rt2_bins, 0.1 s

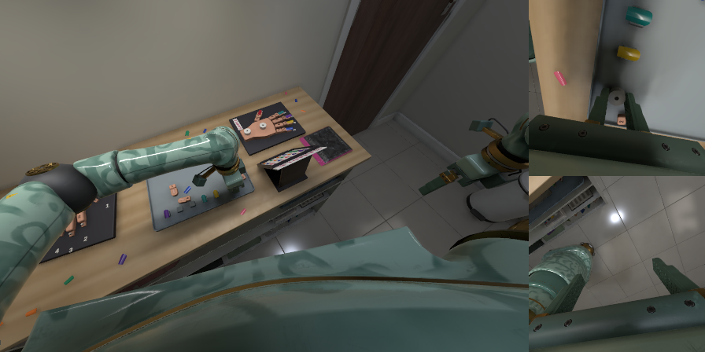R 236 -523 132, 0 0 -100, 0 -100 0, 110. L 411 30 20, 0 0 -100, 97 23 0, 26. Base. Camera 134 -14 548, 48 -10 -87, -21 -98 0

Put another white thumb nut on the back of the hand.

0 128 128 128 128 128 128 0 128 128 129 128 128 128 255 128 128 128
